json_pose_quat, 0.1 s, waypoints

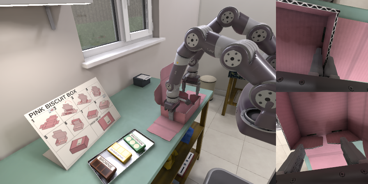R 439 -125 88, 0 0 -100, 100 2 -1, 84. L 448 112 18, -1 0 -100, 1 100 0, 6. Base. Camera 109 774 600, 59 -65 -47, -77 -64 -8
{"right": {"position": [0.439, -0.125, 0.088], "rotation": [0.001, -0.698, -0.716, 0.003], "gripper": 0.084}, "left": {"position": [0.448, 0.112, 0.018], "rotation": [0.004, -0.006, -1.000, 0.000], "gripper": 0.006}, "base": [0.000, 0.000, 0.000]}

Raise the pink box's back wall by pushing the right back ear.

{"right": {"position": [0.440, -0.126, 0.096], "rotation": [0.005, -0.699, -0.715, 0.006]}, "left": {"position": [0.448, 0.112, 0.013], "rotation": [0.003, -0.006, -1.000, -0.001], "gripper": 0.000}}
